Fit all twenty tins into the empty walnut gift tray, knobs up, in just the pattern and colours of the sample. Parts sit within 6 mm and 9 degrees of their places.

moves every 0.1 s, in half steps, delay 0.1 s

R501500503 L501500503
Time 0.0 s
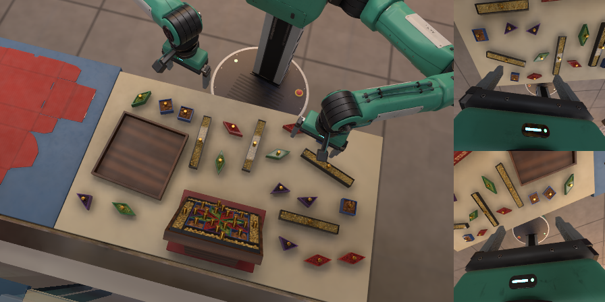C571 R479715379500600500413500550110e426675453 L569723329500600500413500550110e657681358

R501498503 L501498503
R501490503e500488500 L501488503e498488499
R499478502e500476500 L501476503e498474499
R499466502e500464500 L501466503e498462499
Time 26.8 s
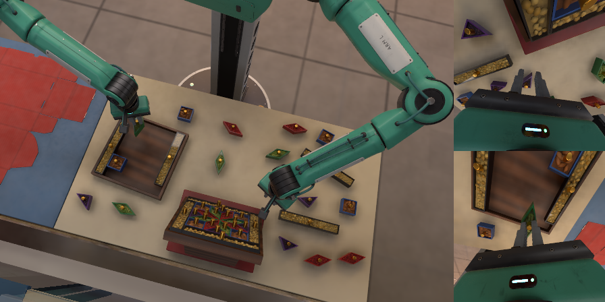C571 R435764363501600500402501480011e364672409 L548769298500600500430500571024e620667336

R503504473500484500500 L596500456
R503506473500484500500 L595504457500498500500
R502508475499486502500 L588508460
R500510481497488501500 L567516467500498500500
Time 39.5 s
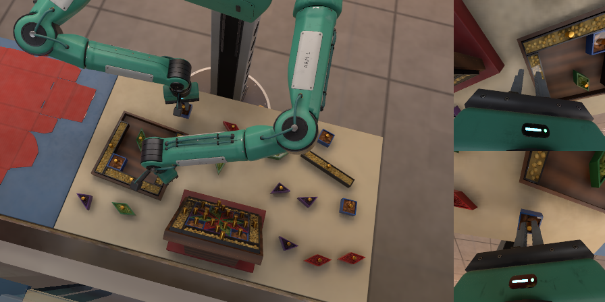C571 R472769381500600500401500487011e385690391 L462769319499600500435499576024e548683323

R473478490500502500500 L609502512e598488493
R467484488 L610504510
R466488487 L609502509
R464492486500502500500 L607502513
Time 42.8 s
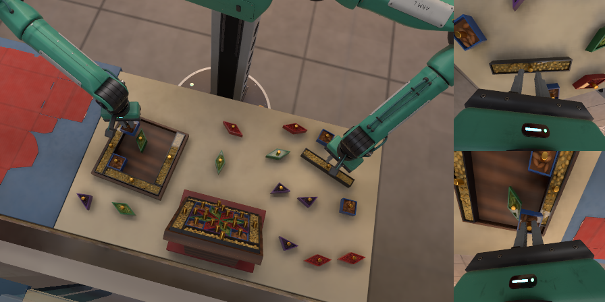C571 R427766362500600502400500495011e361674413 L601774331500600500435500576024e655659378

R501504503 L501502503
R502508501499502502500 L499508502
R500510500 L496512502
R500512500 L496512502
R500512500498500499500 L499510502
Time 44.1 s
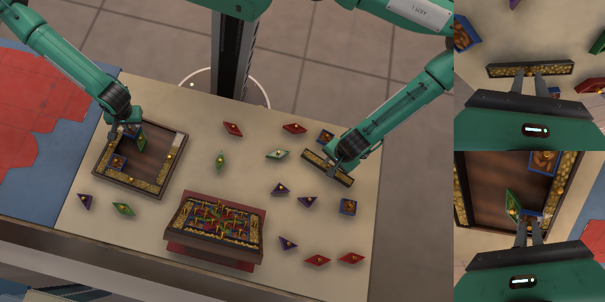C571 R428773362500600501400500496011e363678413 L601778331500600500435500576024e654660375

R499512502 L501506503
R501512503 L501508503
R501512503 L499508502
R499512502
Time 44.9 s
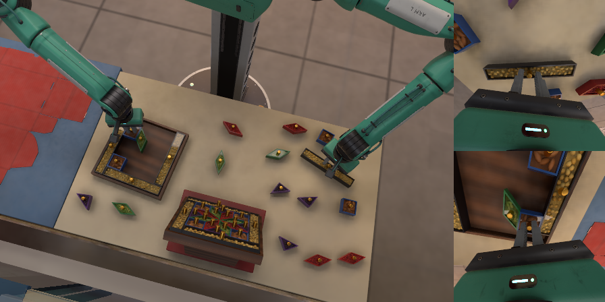C571 R427778362500600501400500496011e364680412 L601780331500600500435500576024e653661374

hold
R501504503500500500513 L499502502500502500476
hold
R499502502
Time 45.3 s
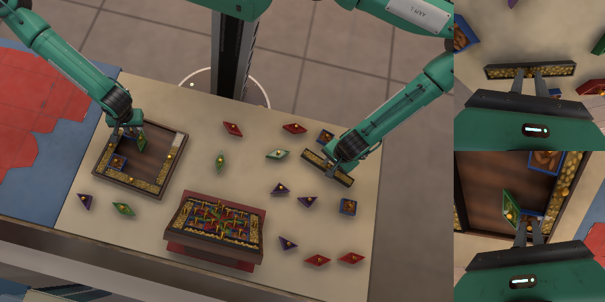C571 R427778362500600501400500496023e364681412 L601780331500600500436500576019e653661374

hold
hold
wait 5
R498492503 L499474502
R498480503 L496446502
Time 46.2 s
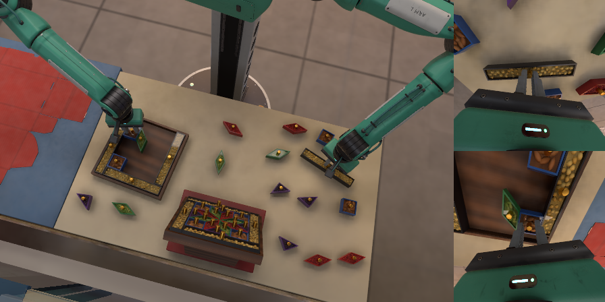C571 R427778362500600501400500496024e364681412 L601779331500600500436500577011e653661374

R497474501 L476430508498498499500
R496474495500502500500 L450430515500496500500
R489478483500504500500 L423450519500496500500
R483482472500506500500 L405478521500496500500
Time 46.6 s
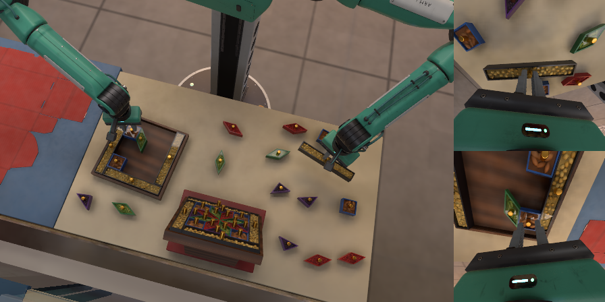C571 R427773362500600501400500497024e363678413 L595766332500600500435500576011e656658379

R479488462500508500500e502484489 L396494523500496500500e466516432
R477494459500508500500 L396498523499496502500
R474498459500508500500 L396500523499494502500
R474500459498508499500 L398502528502494501500
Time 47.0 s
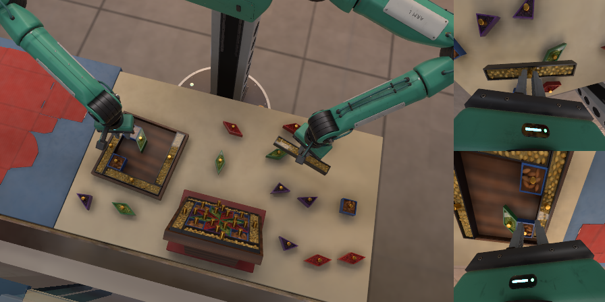C571 R422770353500600501400500503024e363675411 L571763338500600499432501573011e649661366

R474500459497510501500 L396500527500496500500
R476500460499510502500 L394500526500496500500e427528418
R477500459500508500500 L395502525501496503500e417526422
R475500457500508500500 L397500526501496503500e415528430
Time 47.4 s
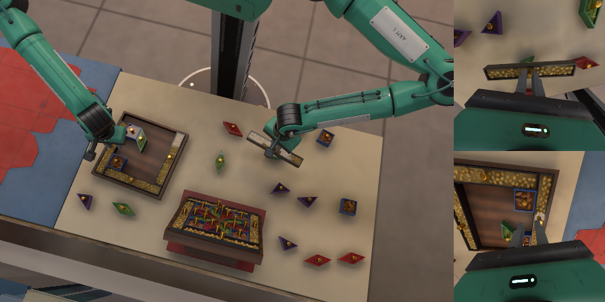C571 R416770343499600501400499510024e365675409 L548763343500600500429500570011e635668349

R474502459500508500500 L397500526500494500500e410532433
R476502460498508499500 L397500526500494500500e401534440
R477500459497508501500 L397500526499496502500e396530446
R476500460499508502500 L397500526499496502500
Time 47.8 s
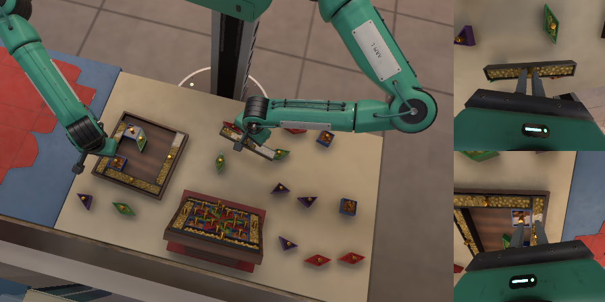C571 R411770334500600501401500516024e367676405 L526763348500600500426500567011e614675334

R476500460500508500500 L397502526500496500500
R477500459500508500500 L397500526500496500500
R475500457498510499500 L397500526499496502500e391526476
R477500459497508501500 L397500526501494503500e392520482
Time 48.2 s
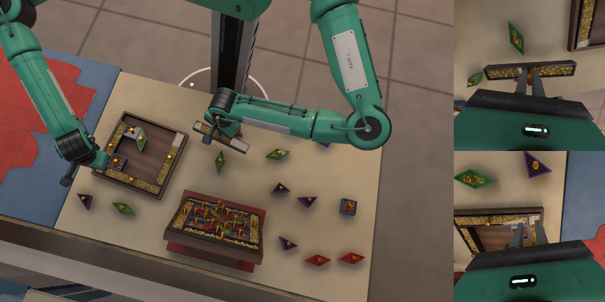C571 R405770324500600501402500522024e371677401 L503763354500600500424500565011e590682325

R476502460499508502500 L397500526e392518489
R477500459500508500500 L398500524499496502500e394520497
R476500460500508500500 L400500525499494502500e397520504
R478502461499508502500 L399500527e395518510
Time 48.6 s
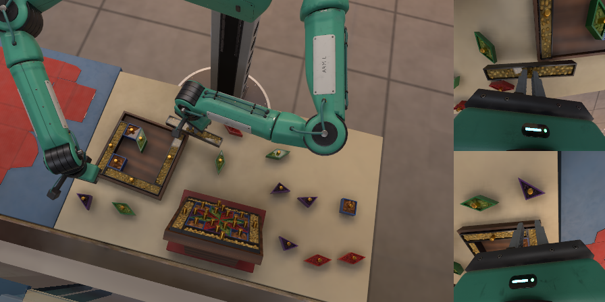C571 R400770315500600501404500528024e375678396 L480763359500600500421500562011e567687323

R479504462499508502500 L397500526500496500500e397514514
R481506464498508499500 L397500526500494500500e400514521
R482510469498506499500 L401502523499494502500e404512526
R486512474499506502500 L406504522e413506527
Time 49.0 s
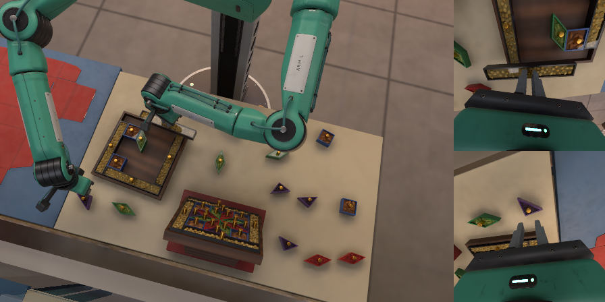C571 R395771306501600500406501534024e381680391 L458763364500600500419500559011e543691326

R492514483 L425512520501498503500
R496516492499502502500 L450518515501496503500
L476514508499498502500
R503504499
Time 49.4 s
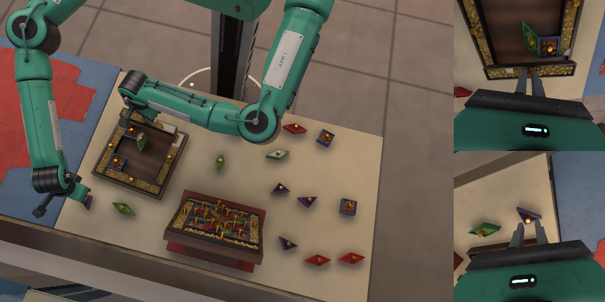C571 R393774303500600500407500536024e386683388 L443766368499600500418499557011e528693332

hold
R503500502500500500500
hold
hold
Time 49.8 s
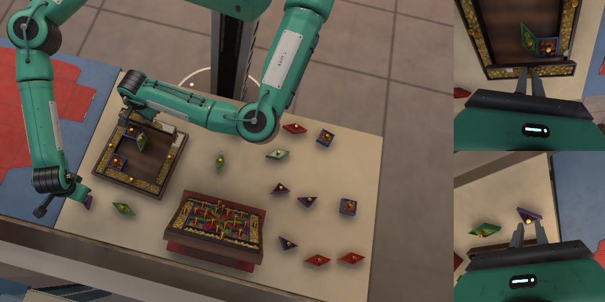C571 R393774303500600500407500536024e386683388 L442766368499600500418499557011e527694333

R502498501
R503498499 L504500501
hold
hold
hold
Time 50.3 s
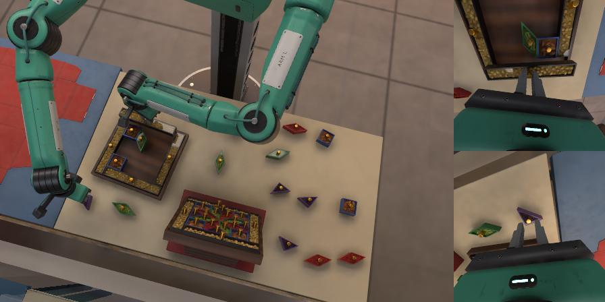C571 R393774302500600500407500536024e386683388 L443766368499600500418499557011e527694332

L502502501
R502506501 L502504501
R502510501 L501508503
R503510499 L501510503502502501500
R501510498 L501510503
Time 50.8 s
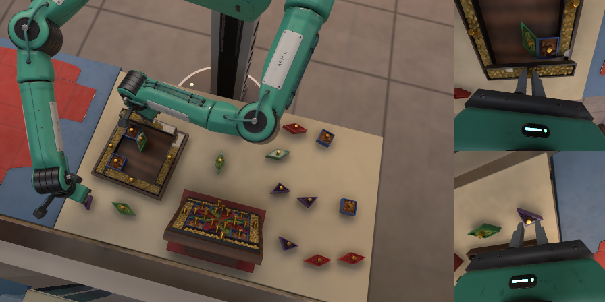C571 R393775302500600500407500536024e387684387 L443767368499600500418499557011e527694333

R500510500 L502510501
R502506501 L501512503
R502504501 L501512503
R502506501 L502512501
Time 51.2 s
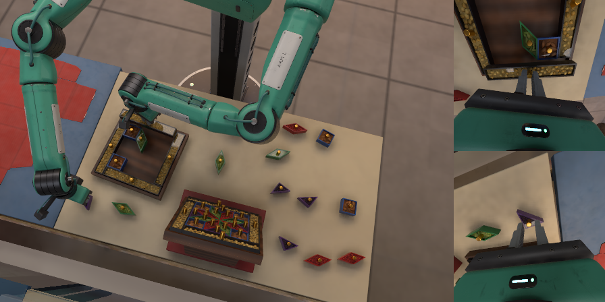C571 R393777302500600500407500536024e388685387 L442769368499600501418499558011e527695333

R502506501 L502512501
R503506502 L502512501
R503506502 L502510501
R502506501 L502510501
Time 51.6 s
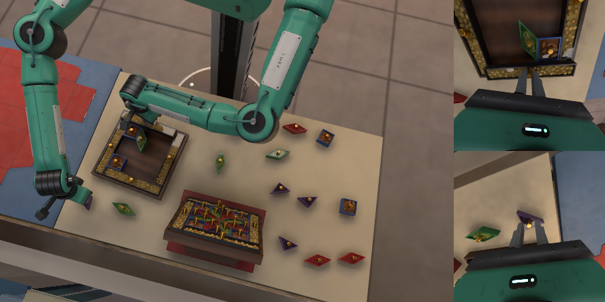C571 R393778302500600500407500536024e389686387 L442772368499600501418499558011e527697334

R502506501 L502512501
R502506501 L502512501
R502506501 L503512502
R502504501 L502512504
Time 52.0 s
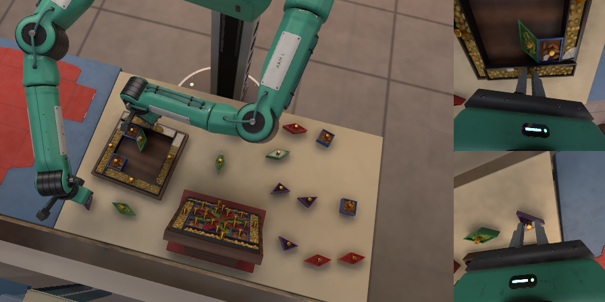C571 R393779302500600500407500536024e390687386 L442774368499600501418499558011e527698335

L502512501
R501500503 L502510501
L502510501
hold
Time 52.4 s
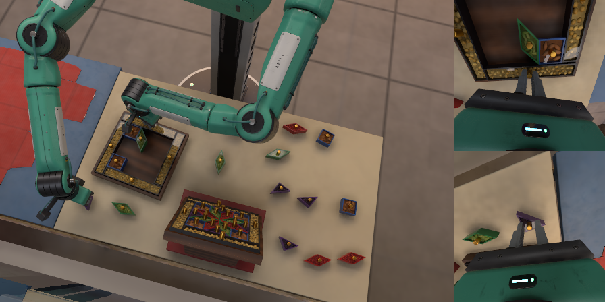C571 R393780302500600500407500536024e390687386 L442777368499600501418499558011e527700335

hold
R502500501500500500476 L503502502500500500513
hold
hold
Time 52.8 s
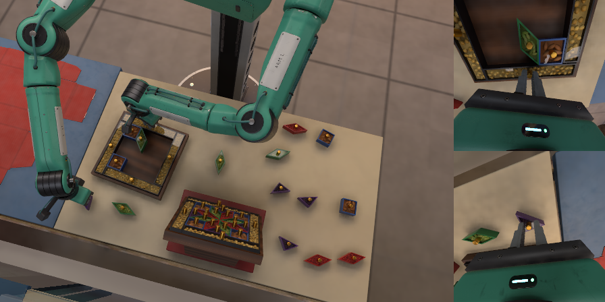C571 R393780302500600500407500536011e390687386 L442778368499600501418499558019e527700336

hold
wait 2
R503490502 L507476497e503480488
R503478502 L517452492499502502500
R502470501 L549458477499506502500
